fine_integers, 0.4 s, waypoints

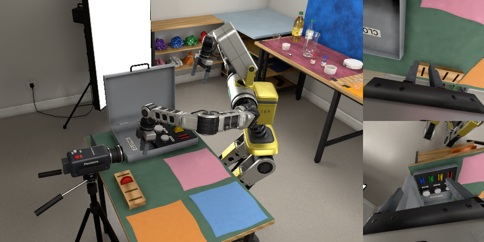R 267 -177 283, 22 13 -97, -49 87 1, 110. L 525 295 125, 15 8 -99, -46 89 0, 27. Base. Camera 350 1597 1130, 0 -84 -54, -100 -2 3
26705,-17656,28327,-7327,27926,1039,11000,52535,29470,12469,-7005,28913,587,2696,0,0,0

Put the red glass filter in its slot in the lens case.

26721,-17647,28309,-7329,27933,1036,11000,57710,39064,11732,-6998,28875,622,2696,-1,3,4
